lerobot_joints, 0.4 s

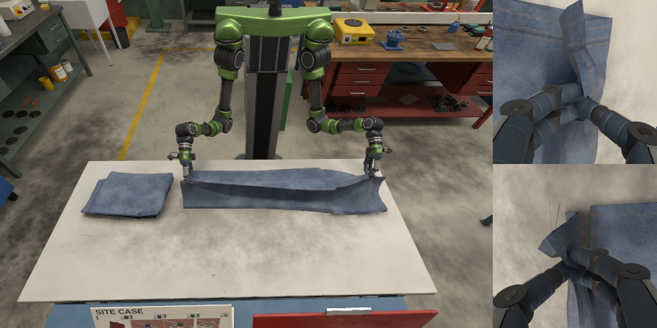R joints 31 10 117 31 -68 153, 586 -425 139, 43 1 -90, -90 -1 -43, 0, tips 0 -7 146, 12 4 147, -12 5 147. L joints 37 14 115 35 -72 151, 574 469 154, 42 -1 -91, 91 0 42, 0, tips 0 9 144, 12 -3 146, -12 -3 146. Torso joints 577. Base. Camera 1319 -174 1114, -65 3 -76, 3 100 1
{"right_j1.pos": 30.9, "right_j2.pos": 10.4, "right_j3.pos": 116.5, "right_j4.pos": 30.8, "right_j5.pos": -68.4, "right_j6.pos": 153.3, "right_grip.pos": 0, "right_thumb_x.pos": 0.0, "right_thumb_y.pos": -6.8, "right_thumb_z.pos": 145.5, "right_index_x.pos": 11.5, "right_index_y.pos": 4.3, "right_index_z.pos": 146.5, "right_middle_x.pos": -11.5, "right_middle_y.pos": 5.0, "right_middle_z.pos": 146.9, "left_j1.pos": 36.9, "left_j2.pos": 13.6, "left_j3.pos": 115.0, "left_j4.pos": 35.0, "left_j5.pos": -72.4, "left_j6.pos": 150.6, "left_grip.pos": 0, "left_thumb_x.pos": 0.0, "left_thumb_y.pos": 8.9, "left_thumb_z.pos": 143.7, "left_index_x.pos": 11.5, "left_index_y.pos": -3.0, "left_index_z.pos": 145.9, "left_middle_x.pos": -11.5, "left_middle_y.pos": -2.8, "left_middle_z.pos": 145.8, "t1.pos": 577.1, "forward.pos": 0.0, "left.pos": 0.0, "turn_left.pos": 0.0}

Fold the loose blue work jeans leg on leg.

{"right_j1.pos": 35.7, "right_j2.pos": 0.5, "right_j3.pos": 121.0, "right_j4.pos": 42.0, "right_j5.pos": -58.2, "right_j6.pos": 143.9, "right_grip.pos": 0, "right_thumb_x.pos": 0.0, "right_thumb_y.pos": 22.7, "right_thumb_z.pos": 126.5, "right_index_x.pos": 11.5, "right_index_y.pos": -18.6, "right_index_z.pos": 133.8, "right_middle_x.pos": -11.5, "right_middle_y.pos": -18.7, "right_middle_z.pos": 133.9, "left_j1.pos": 41.2, "left_j2.pos": 5.0, "left_j3.pos": 117.7, "left_j4.pos": 45.7, "left_j5.pos": -62.0, "left_j6.pos": 141.2, "left_grip.pos": 0, "left_thumb_x.pos": 0.0, "left_thumb_y.pos": -15.8, "left_thumb_z.pos": 129.2, "left_index_x.pos": 11.5, "left_index_y.pos": 17.5, "left_index_z.pos": 133.9, "left_middle_x.pos": -11.5, "left_middle_y.pos": 17.5, "left_middle_z.pos": 134.4, "t1.pos": 577.2, "forward.pos": -0.1, "left.pos": 0.0, "turn_left.pos": 0.0}
